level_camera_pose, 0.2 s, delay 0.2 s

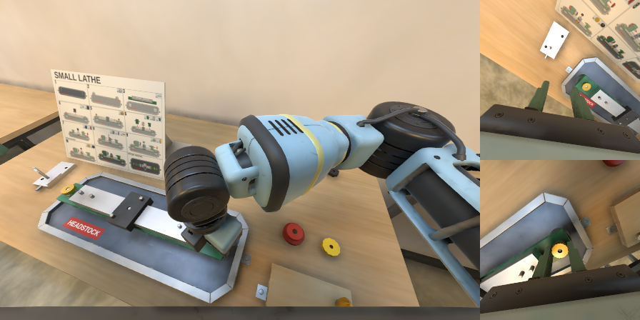R -53 372 117, 1 100 0, 81 0 -59, 28. L -579 252 271, 0 100 1, 99 -1 12, 42. Base. Head 0 46. Camera 442, 0 72 69, 100 0 0
R487593279501600500581500441028 L355563318500600501599499512042 B500500500 E500500

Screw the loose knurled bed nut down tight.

R487593279500600500594500467040
